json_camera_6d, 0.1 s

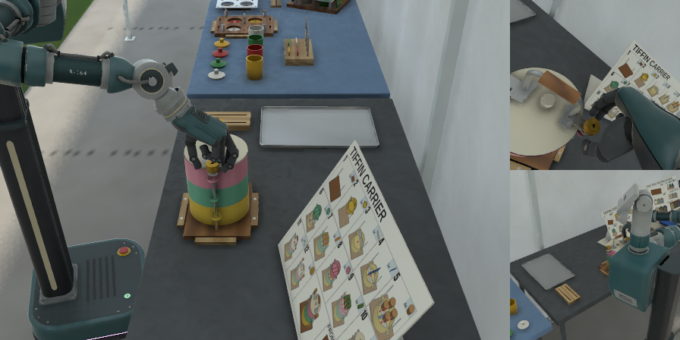R -90 -13 1184, 1 83 55, 100 3 -6, 40, tips 15 19 124, 23 74 125, 7 75 126, -10 41 66, -22 40 59. Base. Camera 867, -1 -82 -58
{"arm": {"position": [-0.090, -0.013, 1.184], "rotation": [0.066, -0.550, 0.833, 0.998, 0.026, -0.062], "gripper": 0.040, "thumb": [0.015, 0.019, 0.124], "index": [0.023, 0.074, 0.125], "middle": [0.007, 0.075, 0.126], "ring": [-0.010, 0.041, 0.066], "little": [-0.022, 0.040, 0.059]}, "base": [0.000, 0.000, 0.000]}

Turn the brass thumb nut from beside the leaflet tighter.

{"arm": {"position": [-0.090, -0.014, 1.183], "rotation": [-0.220, -0.535, 0.816, 0.975, -0.138, 0.173], "gripper": 0.040, "thumb": [0.015, 0.019, 0.124], "index": [0.023, 0.074, 0.125], "middle": [0.008, 0.074, 0.126], "ring": [-0.010, 0.041, 0.065], "little": [-0.021, 0.039, 0.060]}, "base": [0.000, 0.000, 0.000]}
